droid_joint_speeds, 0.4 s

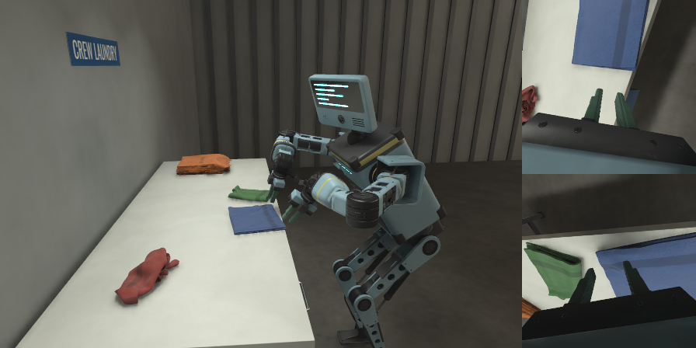R joints 132 33 -99 117 78 -95 -98, 490 -155 867, 26 -23 -94, -1 97 -24, 50. L joints 124 53 -94 140 53 -71 1, 464 142 883, 56 -26 -78, -82 -3 -58, 24. Torso joints 323. Base. Camera 714 1461 1489, -10 -95 -29, -99 11 -2

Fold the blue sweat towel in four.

[0.03, 0.12, 0.20, 0.04, 0.16, 0.11, -0.04, 0.54, 0.00, 0.00, 0.00, 0.00, 0.00, 0.01, 0.00, 0.79, 0.000, 0.000, 0.000, 0.000]
